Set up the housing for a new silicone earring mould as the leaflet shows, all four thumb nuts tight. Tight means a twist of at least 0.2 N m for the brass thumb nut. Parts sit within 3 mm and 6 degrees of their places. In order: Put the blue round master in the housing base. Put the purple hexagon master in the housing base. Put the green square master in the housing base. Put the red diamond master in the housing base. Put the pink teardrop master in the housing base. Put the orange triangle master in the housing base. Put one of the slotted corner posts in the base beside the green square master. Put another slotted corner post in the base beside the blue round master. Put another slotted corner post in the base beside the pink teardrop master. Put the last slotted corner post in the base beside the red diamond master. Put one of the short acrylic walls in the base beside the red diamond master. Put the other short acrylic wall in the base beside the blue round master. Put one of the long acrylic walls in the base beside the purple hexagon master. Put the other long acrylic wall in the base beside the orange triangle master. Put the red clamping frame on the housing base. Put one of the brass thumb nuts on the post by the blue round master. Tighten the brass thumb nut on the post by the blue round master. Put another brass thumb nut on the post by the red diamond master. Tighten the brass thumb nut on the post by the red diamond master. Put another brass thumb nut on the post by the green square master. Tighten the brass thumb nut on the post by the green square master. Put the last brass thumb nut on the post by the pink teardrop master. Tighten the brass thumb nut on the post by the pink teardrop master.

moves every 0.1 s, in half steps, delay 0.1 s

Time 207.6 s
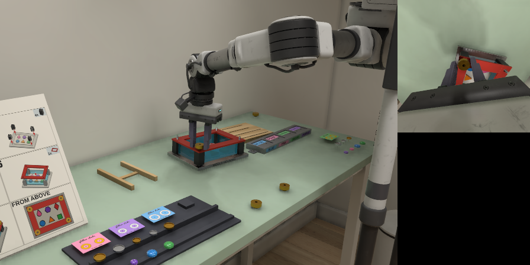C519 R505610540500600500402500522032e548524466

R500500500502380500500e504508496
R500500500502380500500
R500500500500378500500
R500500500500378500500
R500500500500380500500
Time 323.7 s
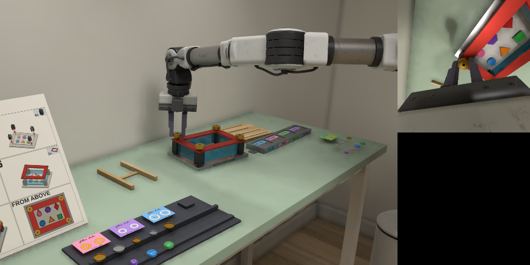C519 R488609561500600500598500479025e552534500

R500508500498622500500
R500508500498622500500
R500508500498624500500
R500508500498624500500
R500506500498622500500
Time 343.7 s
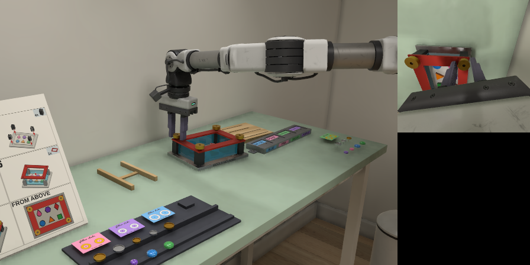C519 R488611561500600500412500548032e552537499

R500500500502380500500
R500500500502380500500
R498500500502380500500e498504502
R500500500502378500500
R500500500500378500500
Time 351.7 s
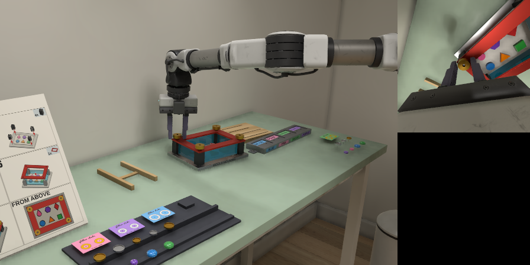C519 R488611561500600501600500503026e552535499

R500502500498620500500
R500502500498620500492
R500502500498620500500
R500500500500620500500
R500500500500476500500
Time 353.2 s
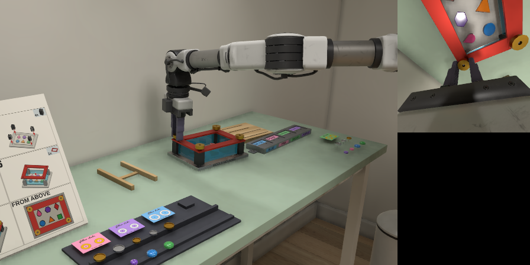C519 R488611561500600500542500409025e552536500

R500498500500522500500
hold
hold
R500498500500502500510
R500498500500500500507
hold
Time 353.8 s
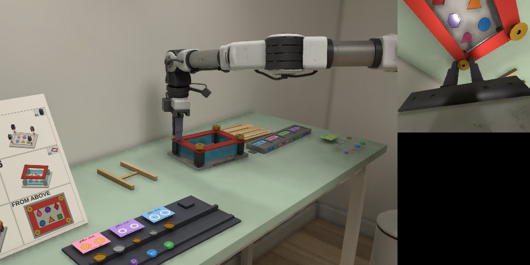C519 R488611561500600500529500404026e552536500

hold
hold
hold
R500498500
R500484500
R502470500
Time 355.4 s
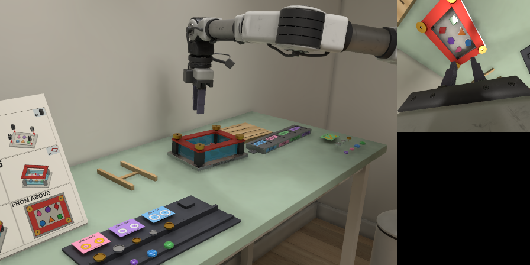C519 R505586554499600500529500404033e556519480

R537468486
R523480491
R512492497
hold
hold
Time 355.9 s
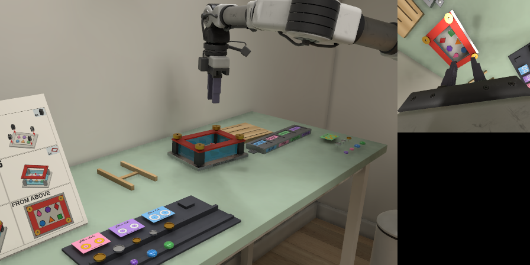C519 R514578551500600500529500404033e559513474

R500500500
hold
hold
hold
R498502500
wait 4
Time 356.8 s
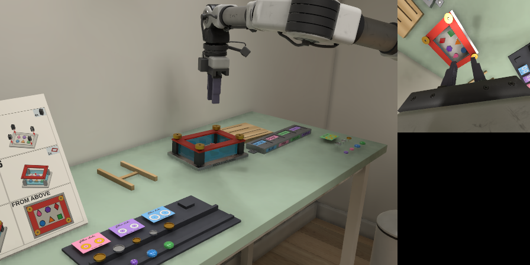C519 R514579551500600500529500404033e559514474

hold
hold
hold
hold
hold
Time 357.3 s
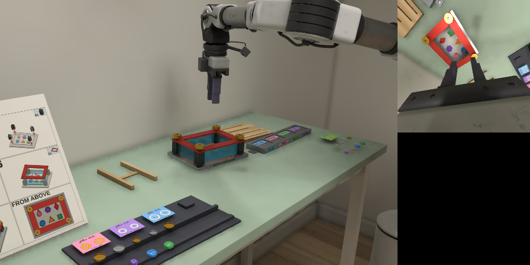C519 R514579551500600500529500404033e559514474

done
